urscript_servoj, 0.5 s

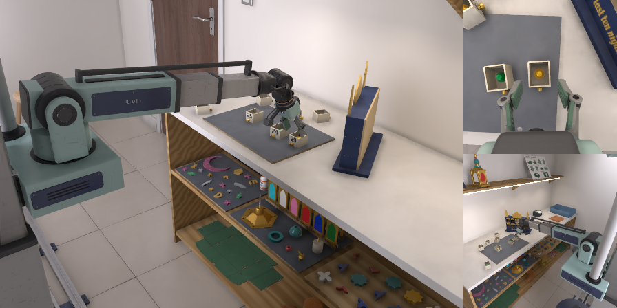R joints 4 83 119 121 4 -58 -9, 840 -38 73, 42 3 -90, 7 -100 1, 64. Torso joints 692. Base. Camera -218 -1088 801, 52 70 -49, 81 -59 1
servoj([0.0633, 1.4520, 0.119, 0.121, 0.0625, -1.0165, -0.1600])
rq_move(85)
set_torso([0.692])
set_base([0.000, 0.000, 0.0000])

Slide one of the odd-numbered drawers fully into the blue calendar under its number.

servoj([0.0634, 1.4195, 0.121, 0.122, 0.0671, -0.9858, -0.1674])
